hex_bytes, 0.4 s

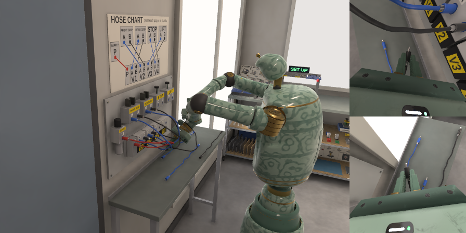R 108 611 1694, -7 79 61, 99 -2 14, 12. L -10 649 1383, -63 67 -39, -60 -11 79, 12. Base. Camera 773, 1 32 95, 100 -3 0

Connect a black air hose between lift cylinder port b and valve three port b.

89A75057BA2280256BFFA7F49346875586F9A4CFFB800800800
